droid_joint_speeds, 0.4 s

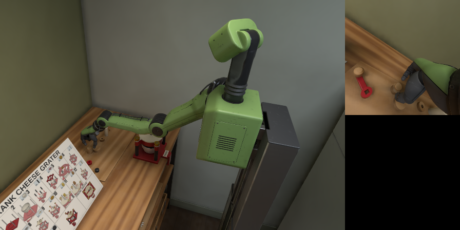R joints 42 5 46 -51 6, 705 -212 929, 0 0 -100, 99 -13 0, 24, tips 15 20 124, 15 74 126, 6 44 74, -10 40 66. Torso joints 853. Base. Camera 124 710 1849, 13 -82 -56, -97 -21 9

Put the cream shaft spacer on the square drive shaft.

[0.04, 0.00, -0.09, 0.06, 0.00, 0.75, 0.000, 0.000, 0.000, 0.000, 0.000, 0.000, 0.000, 0.000, 0.000, 0.000, 0.000, 0.000, 0.000, 0.000, 0.000, 0.000]
